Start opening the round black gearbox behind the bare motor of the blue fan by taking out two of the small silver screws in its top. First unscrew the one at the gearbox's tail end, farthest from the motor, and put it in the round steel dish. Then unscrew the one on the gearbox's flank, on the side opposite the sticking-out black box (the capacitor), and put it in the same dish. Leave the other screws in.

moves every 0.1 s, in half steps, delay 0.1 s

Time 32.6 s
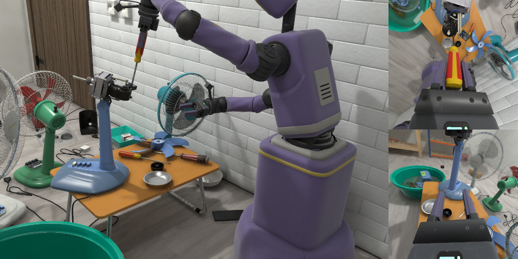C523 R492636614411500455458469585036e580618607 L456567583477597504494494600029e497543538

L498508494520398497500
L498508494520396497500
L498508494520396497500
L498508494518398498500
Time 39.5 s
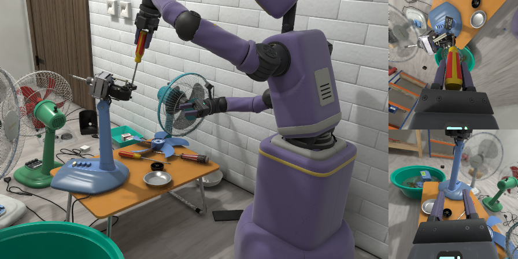C523 R492636614411500455457469585036e580618607 L456568583475597504592525469029e497543537

L500508494522398497500
L500508494520398497500e501500508
L499508496520396497500e502496512
L498508494520396497500e501500510
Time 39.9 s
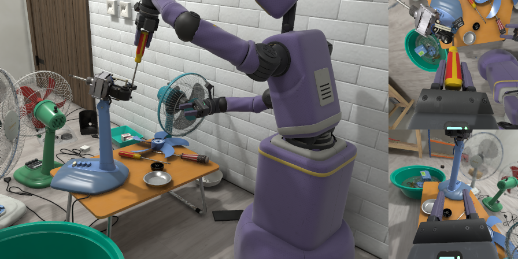C523 R492636614411500455458469585036e580618607 L456568583475597504587520545029e497543537

L498508494520398497500e501504508
L498508494522398497500e499502509
L498508494522398497500
L500508494520398497500
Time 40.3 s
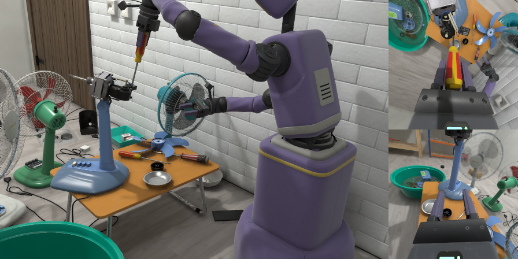C523 R492636614411500455458469585036e580618607 L456568583475597504532504595029e497542537

L500508494520398497500
L498508494520398497500
L498508494520396497500e503498509
L500508494520396497500
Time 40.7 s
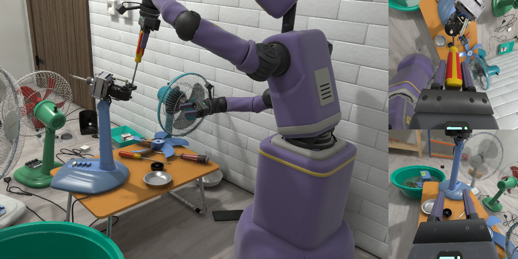C523 R492636614411500455458469585036e580618607 L456568583475597504459485590029e497543537

L500508494522398497500
L498508494522398497500
L498508494520398497500
L500508494520396497500e501496510
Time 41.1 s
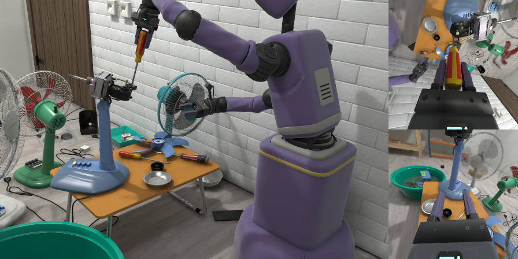C523 R492636614411500455457469585036e580618607 L456568583475597505409475533029e497542537

L500508494515420499500
L498508494504460499500
hold
hold
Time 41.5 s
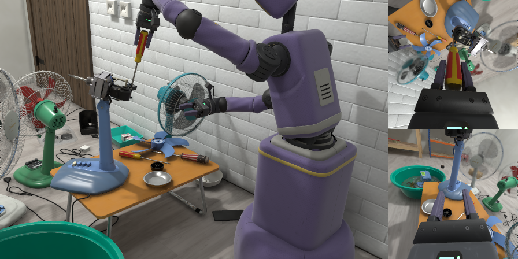C523 R492636614411500455457469585036e580618607 L456567583475597504405476479029e498542537

hold
L503500495
L505490496
L511472501
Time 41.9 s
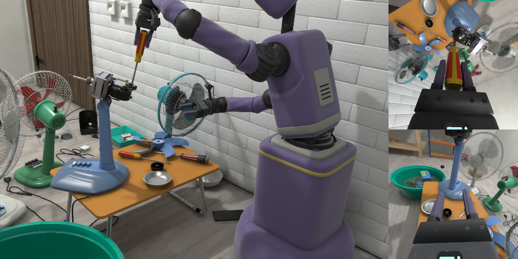C523 R492636614411500455457469585036e580618607 L456567583475597503405477478029e498542537

L517460507496506501500
L515472506491542503500
R504498499 L507490502480582503500
L502498499475598502500
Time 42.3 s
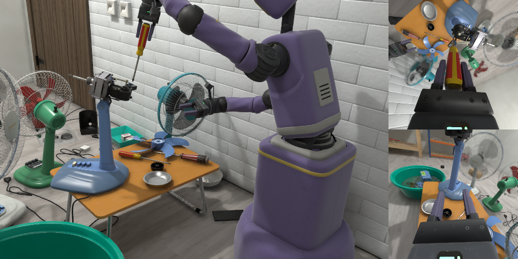C523 R492636614411500455457469585036e581619607 L458561584475597502403475501029e499539540

L504500499475600502500
L504500499473600503500e501500508
L504498499473598503500
L504498499473598503500
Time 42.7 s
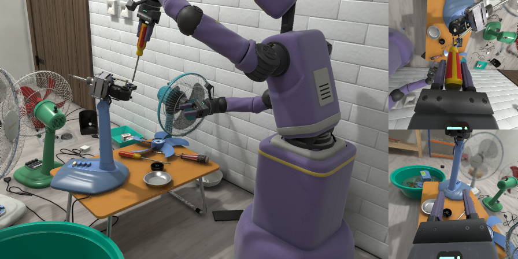C523 R492636614411500455458469585036e580618607 L458562584475597502434481572029e499539540

L504500499473600503500
L504500499473600501500
R504496499 L504498499473600501500e503502509
L504498501475600502500
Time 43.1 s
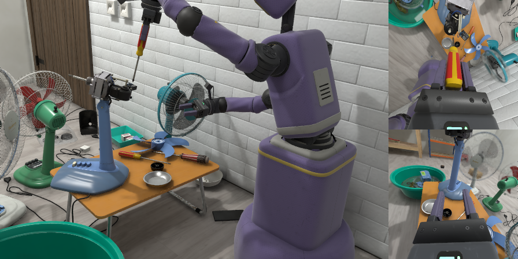C523 R492636614411500455457469585036e580618607 L458562584475597502504499600029e499540541

L504498501475600502500
L504498499473600503500
L506498498473600503500e502502506
L506498498473600503500
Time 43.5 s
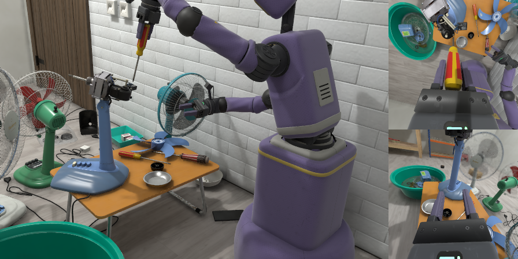C523 R492636614411500455457469585036e580619607 L458562584475597502573517567029e499540541

L504498499473600503500
L504500499473602503500
L504498499473600503500e501502508
L504498499473600503500
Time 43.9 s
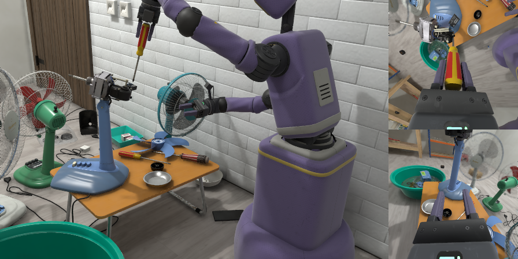C523 R492636614411500455457469585036e580619607 L458562583475597502597525492029e499540541

L504498501475600502500
L504500499475600502500e500500506
L504500499475600502500
L504498499474600504500
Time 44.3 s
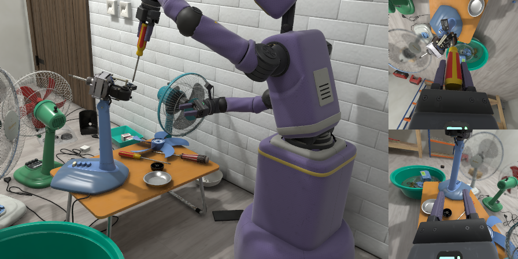C523 R492636614411500455457469585036e580618607 L458562584475597502562517423029e499540541

L504498499474600504500
L504498499473600503500
L504498501473602501500e504498511
L504498501475602502500
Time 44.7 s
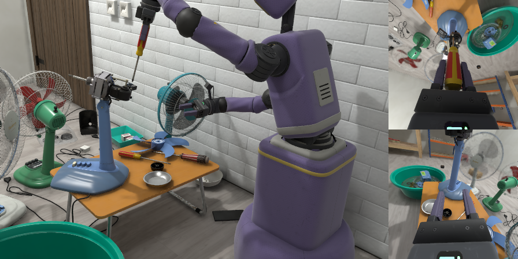C523 R492636614411500455457469585036e580618607 L458562584475597502489499401029e498541541

L504498499478592503500
L504498499485556501500
L504498499494520500500
hold
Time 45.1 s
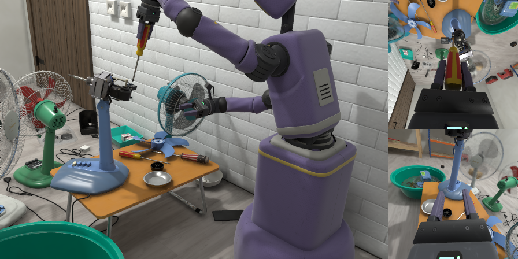C523 R492636614411500455457469585036e581619607 L458562584475597502439486422029e499540541

hold
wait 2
L506498498
hold
L506498498
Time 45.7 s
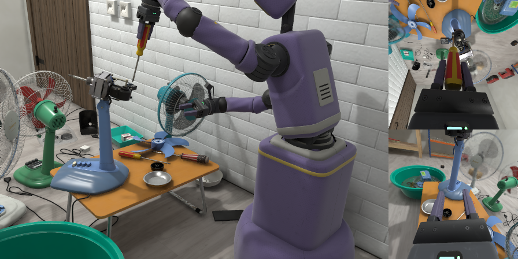C523 R492636614411500455457469585036e581619607 L458562584475597502439486422029e499540541

hold
hold
L500514500
L496528501501500502500
L498524501
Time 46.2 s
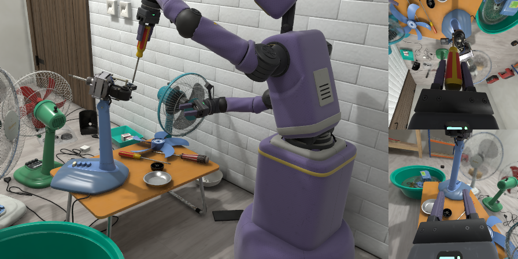C523 R492636614411500455457469585036e581619607 L457564584475597502439486422029e498541540

L500512500
L500510500
L500512500
L502508493504486501500
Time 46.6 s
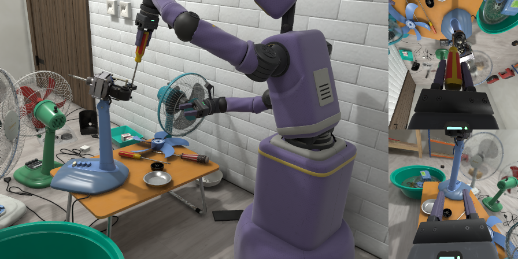C523 R492636614411500455457469585036e581619607 L456568584474597502439485422029e497543539

L499506490510466499500
L497506491516438497500
L500506494520412497500e500498506
L501508496522400497500
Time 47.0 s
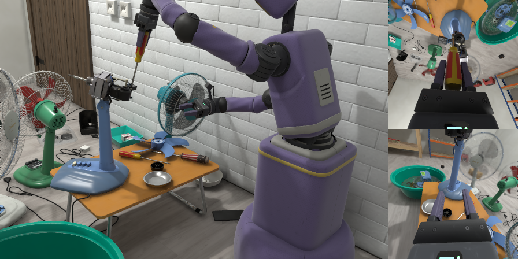C523 R492636614411500455458469585036e580618607 L456568583475597504468496405029e497544537

L499506496522398497500
L499506496522398497500
L501506496522398497500e502500506
L501506496522398497500
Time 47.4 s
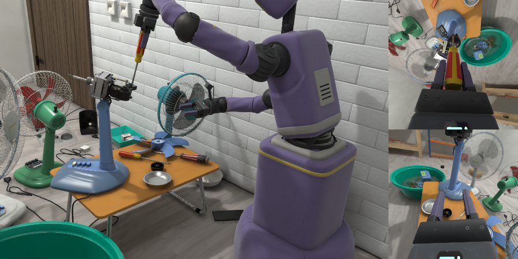C523 R492636614411500455457469585036e580619607 L457568583475597504541515410029e497544537

L498506494522398497500
L500506494522398497500
L501508496522398497500
L501508496522398497500e501498508
